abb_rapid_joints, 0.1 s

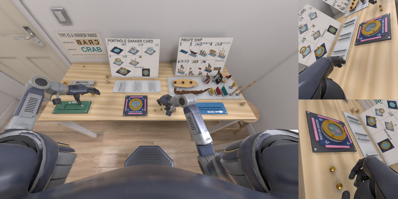R joints 67 12 -80 103 30 -73 -29, 428 -98 35, 0 0 -100, 71 71 -1, 15, tips 17 26 106, 17 68 107, 6 44 75, -10 40 66, -21 39 60. L joints 83 60 -78 78 91 -77 -64, 450 401 112, -1 0 -100, -61 79 0, 96, tips 15 7 124, 23 -121 117, 4 -123 122, -9 -37 59, -21 -38 54. Torso joints 580. Base. Head 0 58. Camera 101 1 667, 53 0 -85, 0 -100 0
T_ROB_R: MoveAbsJ [66.7,12.0,-79.8,103.3,29.9,-72.8,-29.4], vmax, fine, tool0;
T_ROB_R: g_MoveTo 15.3;
T_ROB_R: Set_thumb [17.4,25.7,106.4];
T_ROB_R: Set_index [17.3,68.3,107.3];
T_ROB_R: Set_middle [6.1,43.7,74.5];
T_ROB_R: Set_ring [-9.8,40.3,66.5];
T_ROB_R: Set_little [-20.9,38.7,59.8];
T_ROB_L: MoveAbsJ [82.6,60.0,-77.7,78.0,90.7,-77.0,-63.7], vmax, fine, tool0;
T_ROB_L: g_MoveTo 96.0;
T_ROB_L: Set_thumb [14.6,6.8,124.4];
T_ROB_L: Set_index [23.0,-120.6,116.6];
T_ROB_L: Set_middle [4.0,-123.3,122.1];
T_ROB_L: Set_ring [-9.4,-37.5,58.7];
T_ROB_L: Set_little [-21.3,-37.9,54.3];
Set_torso [580.3];
Set_base [0.0,0.0,0.0];
Set_head [-0.1,58.0];

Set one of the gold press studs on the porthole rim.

T_ROB_R: MoveAbsJ [68.4,11.6,-81.5,100.5,31.6,-70.2,-33.4], vmax, fine, tool0;
T_ROB_R: g_MoveTo 15.6;
T_ROB_R: Set_thumb [17.5,25.6,106.4];
T_ROB_R: Set_index [17.2,67.8,107.4];
T_ROB_R: Set_middle [6.1,43.2,74.4];
T_ROB_R: Set_ring [-9.8,40.4,66.8];
T_ROB_R: Set_little [-21.4,39.2,59.2];
T_ROB_L: MoveAbsJ [82.6,60.1,-77.6,78.0,90.7,-77.1,-63.6], vmax, fine, tool0;
T_ROB_L: g_MoveTo 95.6;
T_ROB_L: Set_thumb [14.6,6.5,124.4];
T_ROB_L: Set_index [23.0,-118.9,117.4];
T_ROB_L: Set_middle [4.1,-123.4,122.0];
T_ROB_L: Set_ring [-9.6,-37.5,58.2];
T_ROB_L: Set_little [-20.5,-37.8,55.2];
Set_base [0.3,-0.2,0.0];
